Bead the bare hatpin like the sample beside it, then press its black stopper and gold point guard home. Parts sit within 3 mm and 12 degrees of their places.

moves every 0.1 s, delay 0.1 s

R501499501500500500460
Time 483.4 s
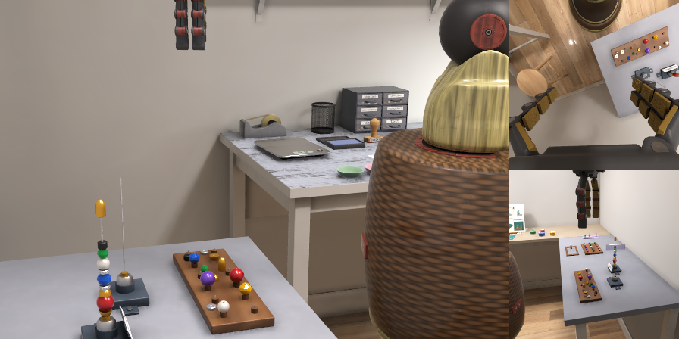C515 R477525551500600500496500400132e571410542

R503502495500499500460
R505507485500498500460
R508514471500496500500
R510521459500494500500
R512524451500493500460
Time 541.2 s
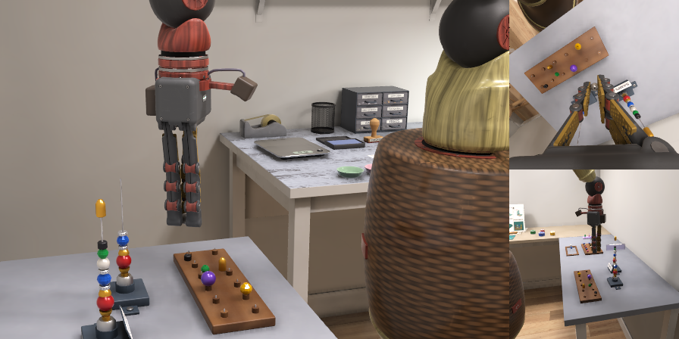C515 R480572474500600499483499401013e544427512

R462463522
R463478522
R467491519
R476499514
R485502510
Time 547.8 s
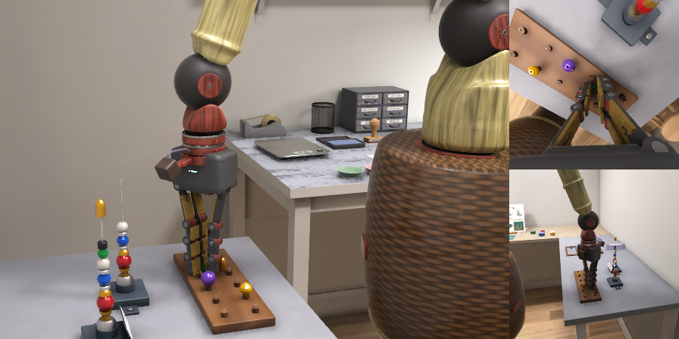C515 R484603503500600500417500555011e529440518

R502498501500500500496
hold
hold
hold
R500499501
hold
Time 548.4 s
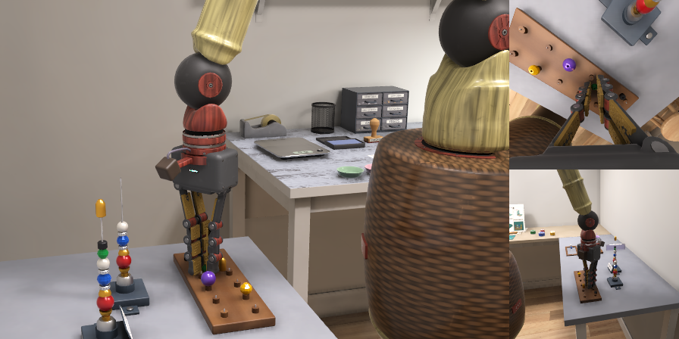C515 R484603503500600500417500555011e529440519

hold
hold
R502487501
R501473500500498500500
R495459498500487500500
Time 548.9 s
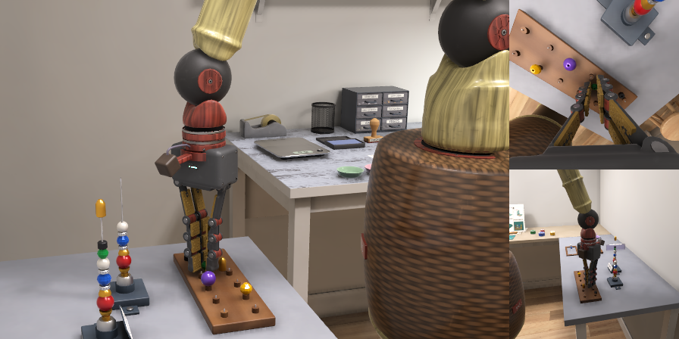C515 R484600503500600500416500555011e530439519

R490452496500474500500
R485450493500463500500
R482452491500455499500
R480453490500452499500
R479454490500451499500
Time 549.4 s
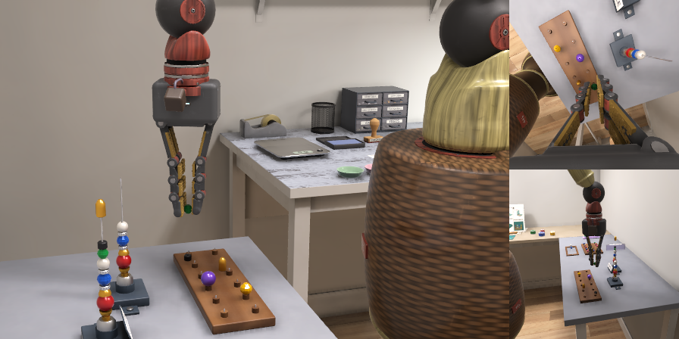C515 R478577500499600500400499506011e541427522

R479458490500451499500
R478463489500452500500
R476471488499453500500
R475480488499455500500
R476489488500460500500
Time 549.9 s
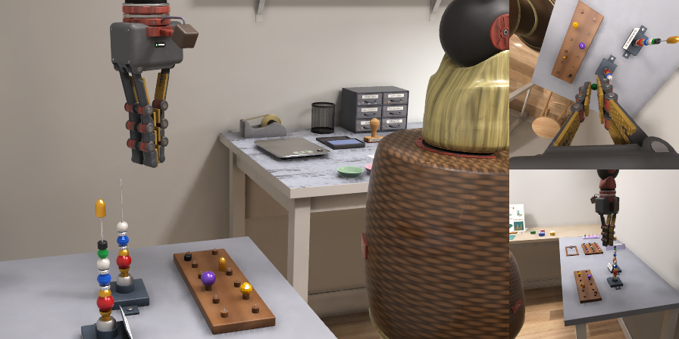C515 R464556493500600500440500420011e544423522

R479497489500467500500
R484501492500477500500
R490502496499485501500
R496500499499493501500
R500498501
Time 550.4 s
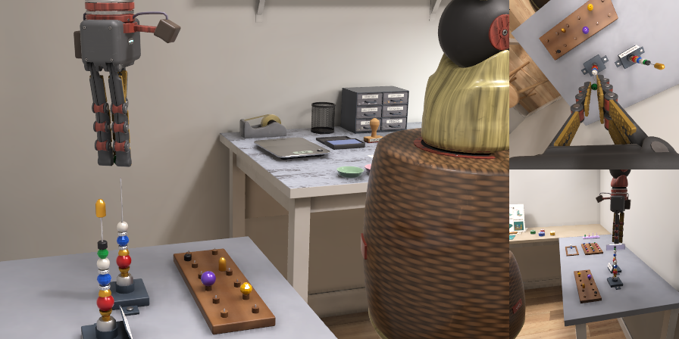C515 R454556488500600500483500401011e537427519

hold
hold
R502503500
R504508500
R504509501
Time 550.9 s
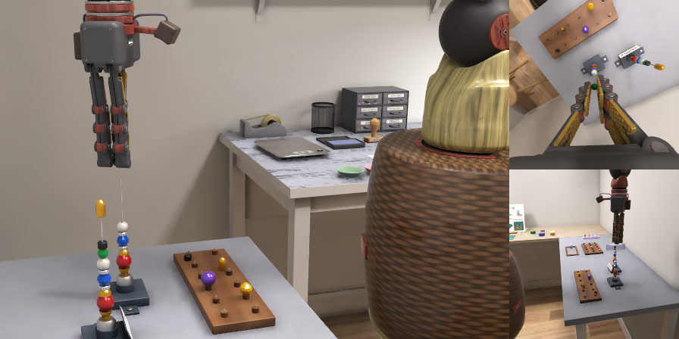C515 R455557488500600500483500401011e536428519

R502507501
R501505501
R501504501
R501502501
Re494499498
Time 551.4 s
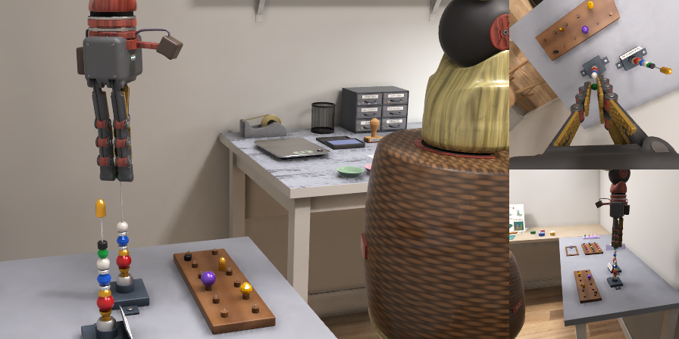C515 R455561488500600500483500401011e535429518

hold
hold
R501508501
R501519501
R501527502
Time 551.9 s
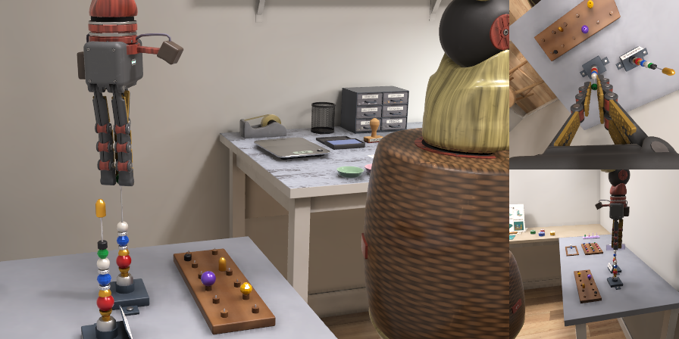C515 R455564488500600500483500401011e534429518

R501528502
R502522502
R501514501500499501511
R501506501
hold
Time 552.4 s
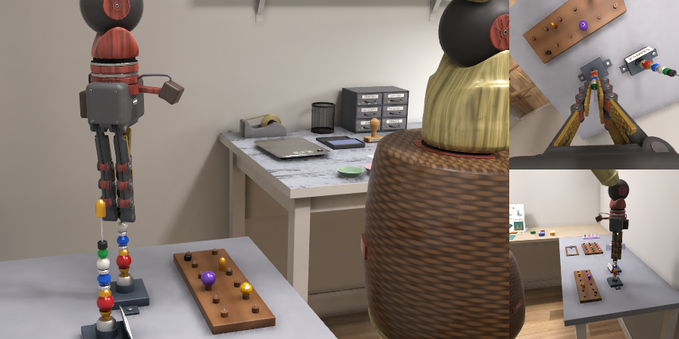C515 R455576488500600500484500401011e528435516

hold
hold
R502498501
hold
hold
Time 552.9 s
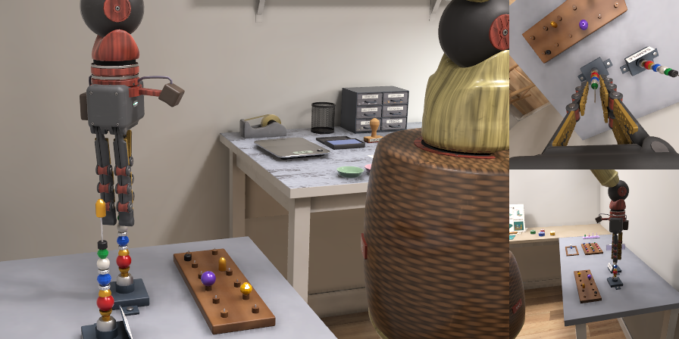C515 R455577488500600500484500401022e528435516

hold
R513498499
R527499498500502500500
R541502503500511500500
R546506512500522500497
R534512527500535500500
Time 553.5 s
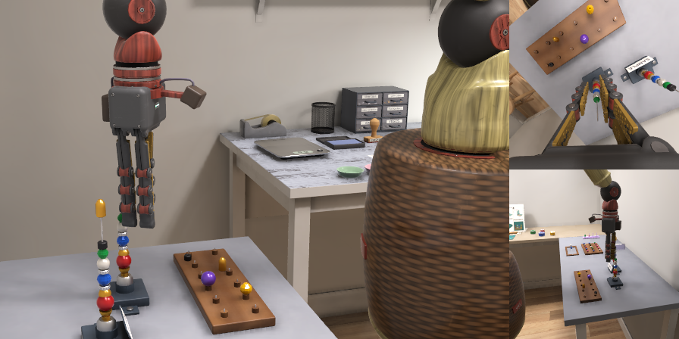C515 R465577488500600500477500403022e534432516

R517517538500545500500
R506519543500548499500
R503519542500547500500
R504516536501542500500e486506513
R505514529501534500500e486507511
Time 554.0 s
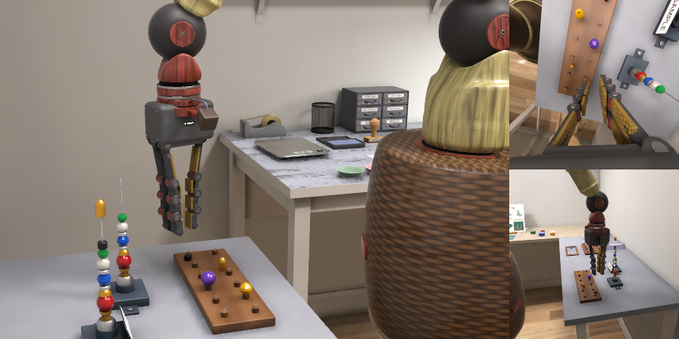C515 R475586504500600500420500441019e534432524

R503513520501522501500
R502513512501513501500
R501506505
R501500502500501500500
R501498501
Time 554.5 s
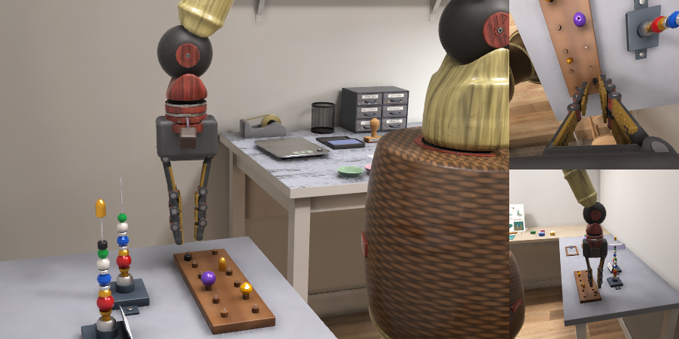C515 R476594516500600500401500484019e529435527

hold
R501500501
R500507500
R500515500
R500518501
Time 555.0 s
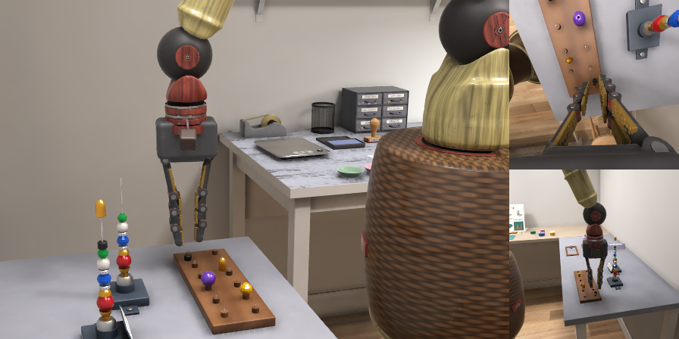C515 R476595516500600500401500484019e528436527

R501515501
R501508501
R501502501
R501499501
R501499501500500500481
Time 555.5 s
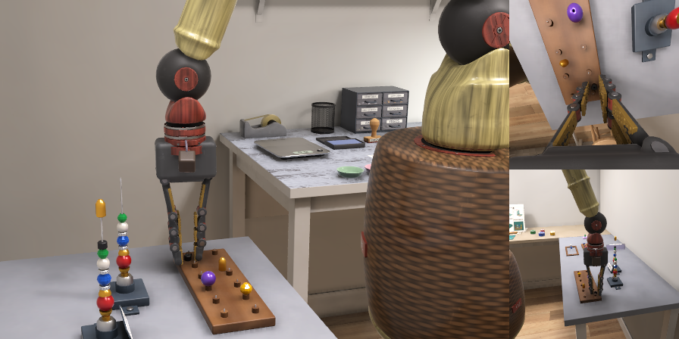C515 R476603516500600500401500484019e524440526

hold
hold
hold
hold
hold
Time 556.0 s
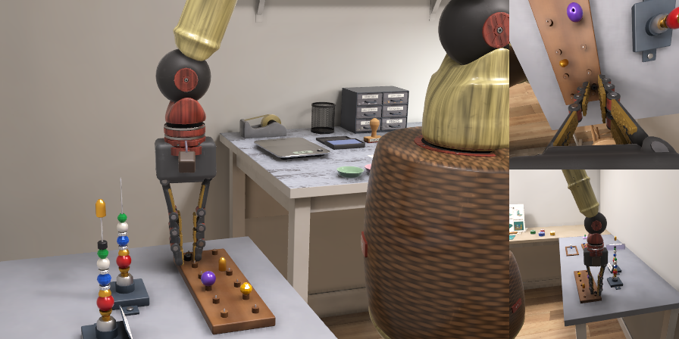C515 R475603516500600500401500484013e524441526

hold
hold
hold
hold
R501487501
